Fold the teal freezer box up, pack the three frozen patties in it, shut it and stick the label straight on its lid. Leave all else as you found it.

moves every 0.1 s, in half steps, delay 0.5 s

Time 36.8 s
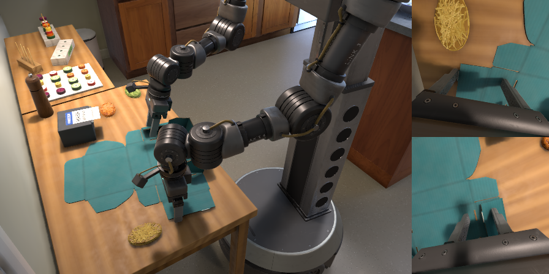C541 R451668458473596488469503595050e515613524 L474673388492600503469495595096e552609403

L489460531496500518500
L486462539494500521500
L484468546493500523500
L483478550494500525476
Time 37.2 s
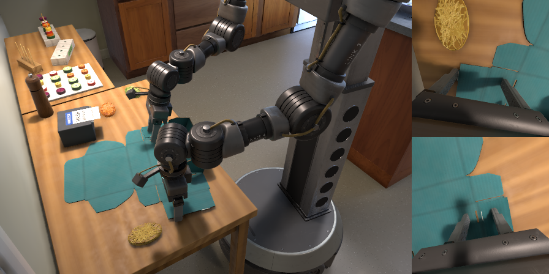C541 R451671457474596489469503595050e514612523 L474671388492600503469494595097e553609404

L486492545496500525500
L489504531497500522460
L494514519498500513466
L496520514501500502500
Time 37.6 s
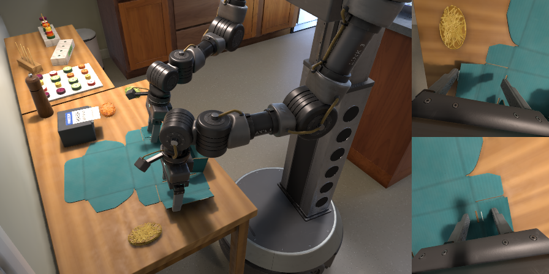C541 R451671457474596489469502595050e514612523 L472663392481598498468496595097e559612404

L495524516503500495500
L491526522504500492500
L491528522502502493500
L493528517502502493500
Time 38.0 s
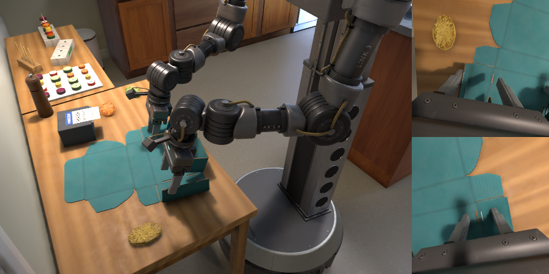C541 R451671457474596489469502595050e514612523 L470661399467594493469496595062e565613399

L495532510503500495500
L496534508503500495500
L499526503
L498516501
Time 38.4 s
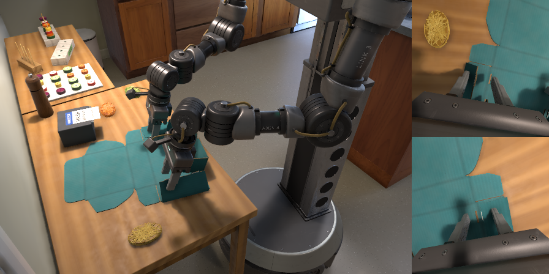C541 R451671457474596489469502595050e514612523 L469665402469595494469496595050e562612400

hold
hold
hold
hold
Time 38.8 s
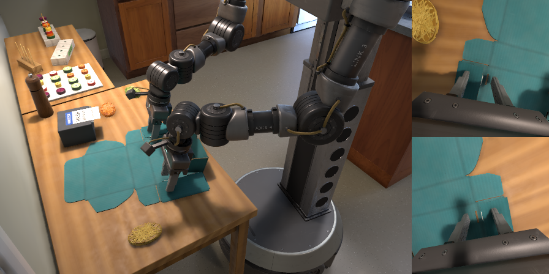C541 R451671457474596489469502595050e514612523 L468670405473596495469497595049e560611401

R500486506499500485500 L502488493506500487500
R500460513502500474500 L504470488513502477500
R494446525501500472500 L506460479513502477500
R491454535502500480500 L510466473509502484500
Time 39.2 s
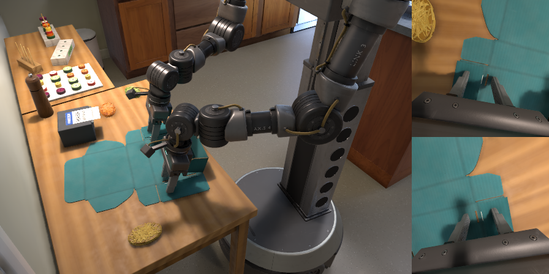C541 R451671457474596489469502595050e514612523 L468671405473596494469497595049e560611401

R488470544 L514476466
R483484544502500499540 L509486463502500499540
R467498526504500513540 L486496465499500504540
R451508504509500527540 L461504473499500509540
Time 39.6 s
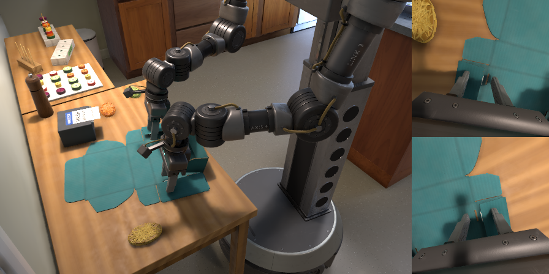C541 R451667459485598490469505595050e516612517 L469668403482598500469495595050e555611407

R443518488510500528535 L444510479497500509540
R446528482505500521500 L444518485498500507540
R455532473500500506500 L446524497501500502540
R464534468497500492500 L453530505501500497540e446474478
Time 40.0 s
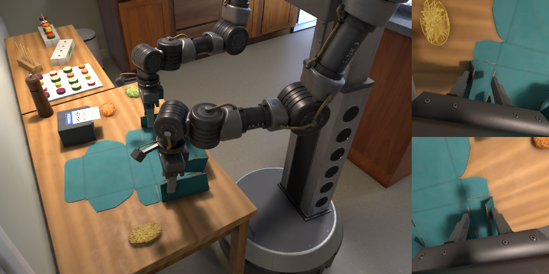C541 R448662467490599491469506595054e516612517 L471664397486599503470493595050e553610408

R475530468492500477500 L461526511502500493531e444472483
R485526475490500470500 L475522508501500489500e452472489
R495520485492500475500 L486518509
R500518494 L496518506
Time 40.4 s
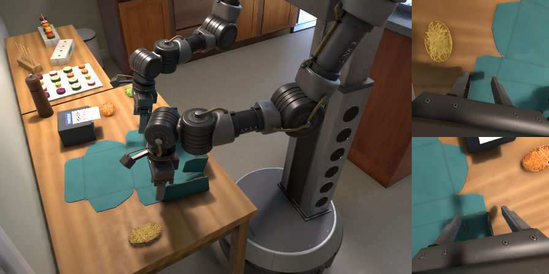C541 R437666465474596496469496595096e505610522 L460666393481598502470493595058e546607403

L501512502
R503508501
hold
hold
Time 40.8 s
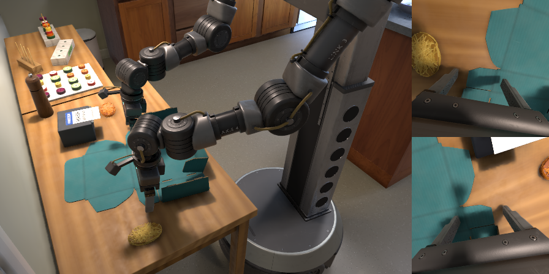C541 R433671459489599491469505595096e501606509 L454671395486599503470493595096e536601400

R506506485 L497506516
R510506473 L491506528
R513506468 L490506533
R509506476 L493504523
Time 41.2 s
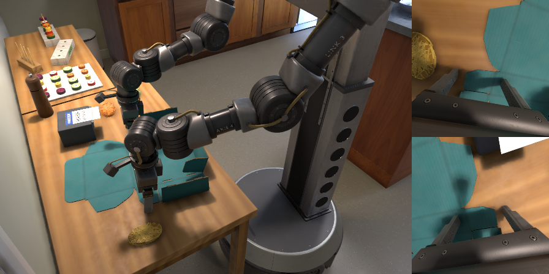C541 R433672459490599491469506595096e500605508 L453672395487599502470494595096e535601400

R506502485 L496500514
R503496491 L499494509
R503484491 L499484509
R505474490 L498474511
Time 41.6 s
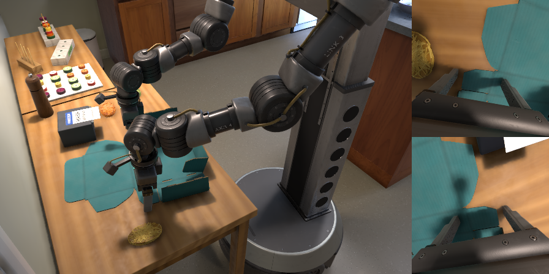C541 R434673456490599492470505595097e499604507 L452672398487599501469495595097e534600401

R506464485 L497466516
R507464483 L496464518
R504474486 L497476516
L496490512
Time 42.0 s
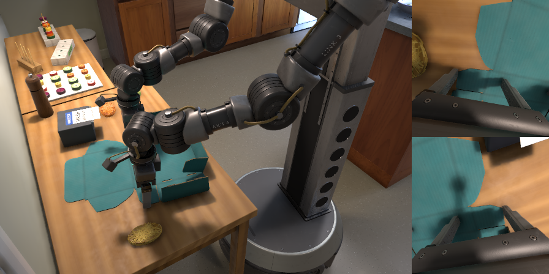C541 R434672455491599492470505595097e500605506 L452672399487599501469495595097e535601402

R502500493
hold
hold
R498530511 L502530489
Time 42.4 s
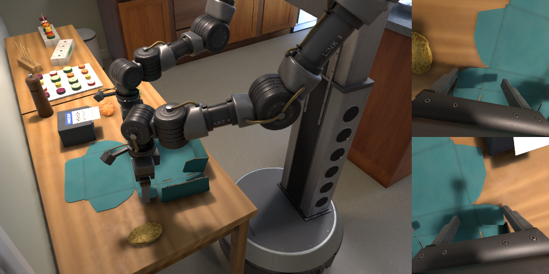C541 R435666453491599492470505595097e501605506 L452666401487599501469495595097e535601403

R493554523 L507554477
R496550514 L506550485
R500518494 L497520505
R504496486 L496502514
